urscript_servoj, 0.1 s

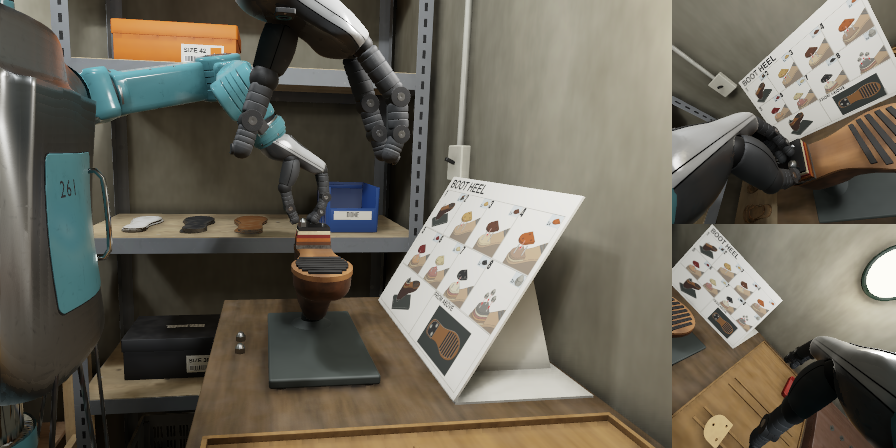R joints 68 71 -26 135 -101 102 -128, 388 -310 318, 0 0 -100, 100 0 0, 96, tips 15 -12 123, 21 106 124, 4 106 125. L joints 112 29 -104 123 64 -89 110, 452 104 204, 0 0 -100, -97 -26 0, 18, tips 15 -30 124, 23 -64 125, 6 -64 125. Torso joints 343. Base. Camera 308 -702 314, 24 96 -15, 97 -24 2
servoj([1.1850, 1.2463, -0.4472, 2.3570, -1.7711, 1.7860, -2.2371]) # right
rq_move(0) # right
set_thumb([0.015, -0.012, 0.123]) # right
set_index([0.021, 0.106, 0.124]) # right
set_middle([0.004, 0.106, 0.125]) # right
servoj([1.9623, 0.5092, -1.8199, 2.1442, 1.1151, -1.5582, 1.9229]) # left
rq_move(206) # left
set_thumb([0.015, -0.030, 0.124]) # left
set_index([0.023, -0.064, 0.125]) # left
set_middle([0.006, -0.064, 0.125]) # left
set_torso([0.343])
set_base([0.000, 0.000, 0.0000])

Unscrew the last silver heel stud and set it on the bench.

servoj([1.9523, 0.5081, -1.8267, 2.1458, 1.1007, -1.5556, 1.9294]) # left
rq_move(202) # left
set_thumb([0.015, -0.029, 0.124]) # left
set_index([0.023, -0.065, 0.125]) # left
